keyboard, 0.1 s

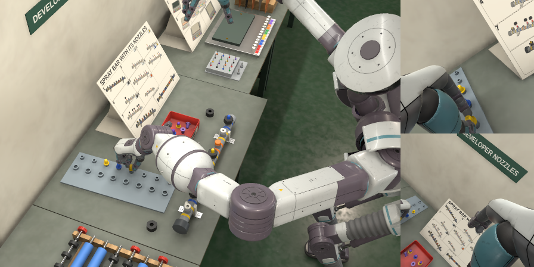R 63 897 1356, 0 100 0, -99 0 10, 119, tips 21 -14 152, 30 130 154, 6 130 155. L -199 1347 1078, -1 100 0, 94 1 -34, 0, tips 21 -43 153, 24 -72 156, 9 -55 82. Base. Camera 1398, 3 73 68, 100 -4 0

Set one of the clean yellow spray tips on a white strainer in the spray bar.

L> r14
